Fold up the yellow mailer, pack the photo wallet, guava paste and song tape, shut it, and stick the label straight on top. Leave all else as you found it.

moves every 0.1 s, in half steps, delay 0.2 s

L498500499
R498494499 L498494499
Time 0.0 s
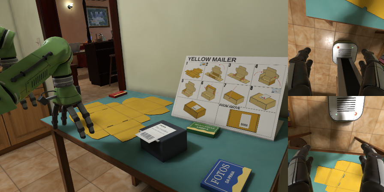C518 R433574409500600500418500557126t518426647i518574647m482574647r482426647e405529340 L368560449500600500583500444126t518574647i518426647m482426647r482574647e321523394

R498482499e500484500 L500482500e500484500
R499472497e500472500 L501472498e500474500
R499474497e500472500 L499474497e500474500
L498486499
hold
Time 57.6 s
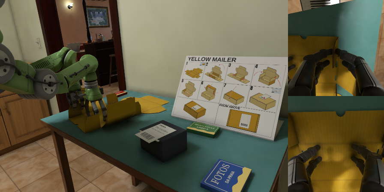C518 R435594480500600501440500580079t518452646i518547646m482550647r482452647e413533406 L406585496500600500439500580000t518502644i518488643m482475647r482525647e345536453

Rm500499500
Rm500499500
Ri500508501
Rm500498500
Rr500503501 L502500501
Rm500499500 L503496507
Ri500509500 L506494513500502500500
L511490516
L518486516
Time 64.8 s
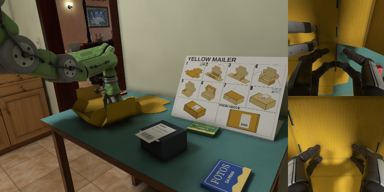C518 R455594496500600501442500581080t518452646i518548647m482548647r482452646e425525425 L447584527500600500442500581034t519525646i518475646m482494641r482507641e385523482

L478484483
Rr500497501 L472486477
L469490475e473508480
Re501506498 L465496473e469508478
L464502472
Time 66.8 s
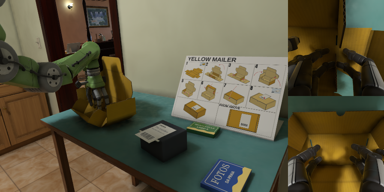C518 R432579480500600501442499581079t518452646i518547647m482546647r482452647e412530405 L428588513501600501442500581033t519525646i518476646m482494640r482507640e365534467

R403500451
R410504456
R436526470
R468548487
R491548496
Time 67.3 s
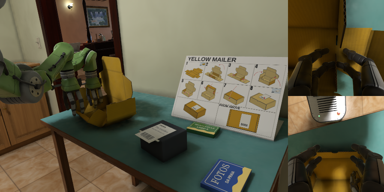C518 R409581469501600500442500581079t518452646i518547647m482548647r482452647e405534393 L427588513501600501441500581033t519525646i518475646m482494640r482507640e365534467

R503534502
R515508510
R525482516e505484518 Le502504501
R530472520
R530476520r500501500
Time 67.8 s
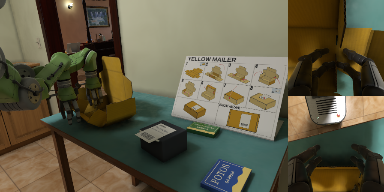C518 R410587470500600500442500581079t518452646i518548647m482548647r482451647e406535395 L428588513501600501441500581033t519525646i518475646m482494640r482507640e365534467

R531482522
R534486524
R534490524
R533494523
R522498514m500500499
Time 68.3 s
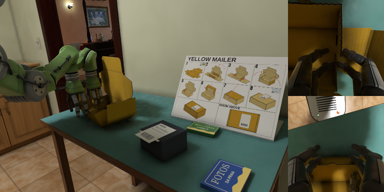C518 R419581477500600500442500581079t518452646i518548647m482548647r482452646e408532402 L428588513501600501441500581033t519525646i518475646m482494640r482507640e365534467

hold
hold
R500500500
Lt500492500i500509500
Lt500478496i500518495
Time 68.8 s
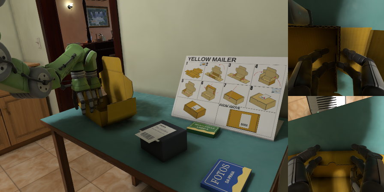C518 R422581478500600500442500581079t518452646i518548647m482548646r482452646e409531404 L428588513501600501441500581033t519524646i518475646m482494640r482507640e365535467

Rm500500501 Lt500477495i500518493
Lt500483495i500518492
Lt500489496i500517491
Lt499484493
Lt499478489
Rr500501501 Lt499476488
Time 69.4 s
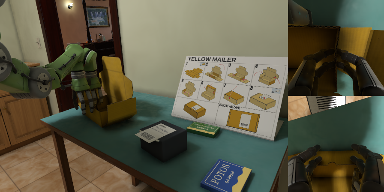C518 R422581478500600500442500581079t518452646i518548647m482548647r482452646e409531404 L428588513501600501441500581000t519504644i518490642m482494640r482507640e365535467

hold
hold
hold
R487492491t500502501i500497500m500498500r500502500
R478480483t500508500i500492500m500492500r500507499
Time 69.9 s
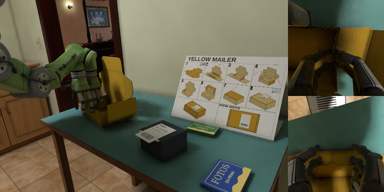C518 R422581479500600500442500581079t518452646i518548647m482548647r482452647e409532404 L428588513501600501442500581000t518499644i518486643m482494640r482507640e365534467

R479452481t500511500i500488500m500489500r500510499
R485422486t500510500i500488500m500488500r500511500
R502406489502500501500t500511500i500488500m500488500r500512500
R522412488503500502500t500511500i500488500m500488500r500512500
R554446475506500506500t500512500i500488500m500488500r500512500
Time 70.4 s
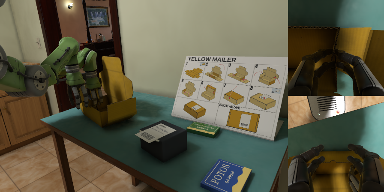C518 R418568475500600501442499581055t518464647i518535647m482536647r482463647e408526401 L428588513501600501442500581000t518499644i518486643m482494640r482507640e365534467

R583480463509498508500t500512500i500488500m500487500r500512500
R598496456512498508500i500496500m500492500
R598498456513500506500t500509497i500486496m500486496r500514496
R596500458513500506500t500502500i500497500m500497500r500502500
R596500458513500506500t500502500i500496499m500495499r500504499
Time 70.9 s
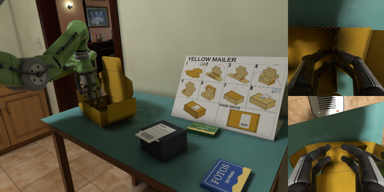C518 R439559466494599511441487580019t518483646i518518646m482517646r482482646e413524394 L428588513501600501442500581000t518499644i518486643m482494640r482507640e365534467

R596502458513500506500t500514495i500482492m500480491r500519492
R596502458513498506500t500500501i500501501m500501501r500500501
R596500458513498506500t500496502m500507503
R596500458513500506500
R595504459513500506500
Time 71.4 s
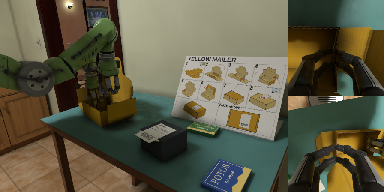C518 R463559456487597523442474577005t518489645i518509644m482509644r482490644e422525391 L428588513501600501442500581000t518499644i518486643m482494640r482507640e365534467

R590514460513500506500
R560548474509500504500
R526582489
R503596499
R493590507
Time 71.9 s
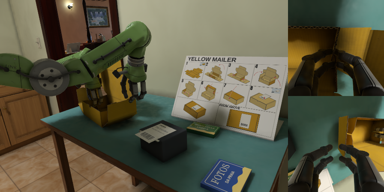C518 R485569447481593533443462573016t518484647i518516647m482515647r482484647e431528390 L428588513501600501442500581000t518499644i518486643m482494640r482507640e365535467

R480560523
R468524539
R463490543
R465468544
R468466541
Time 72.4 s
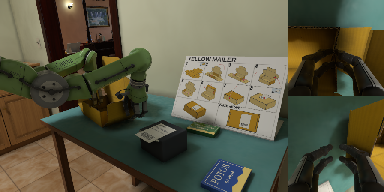C518 R481582453481593532443463574016t518484647i518516647m482515647r482484647e428534391 L428588513501600501442500581000t518499644i518486643m482494640r482507640e365535467

R471476538
R472484536
R472488536
R474492533
R477496528i500502501m500501500
